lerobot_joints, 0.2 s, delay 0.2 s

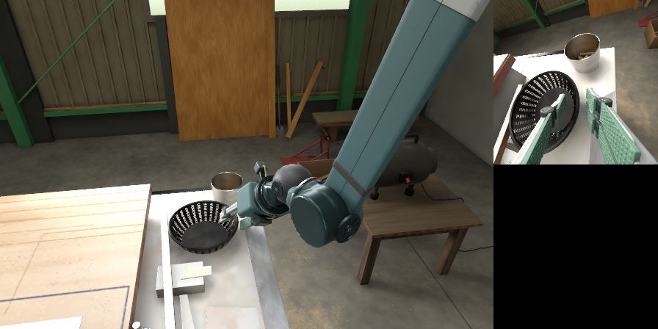R joints -24 44 164 6 49 -160, 801 377 56, 57 35 -75, 15 -93 -32, 47. Torso joints 181. Camera 70 442 712, 83 -11 -55, -14 -99 -1
{"j1.pos": -24.4, "j2.pos": 43.8, "j3.pos": 164.4, "j4.pos": 6.3, "j5.pos": 48.7, "j6.pos": -160.3, "grip.pos": 29, "t1.pos": 181.1}

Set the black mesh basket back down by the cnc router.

{"j1.pos": -23.3, "j2.pos": 37.4, "j3.pos": 161.3, "j4.pos": 7.1, "j5.pos": 49.0, "j6.pos": -161.7, "grip.pos": 41, "t1.pos": 181.2}
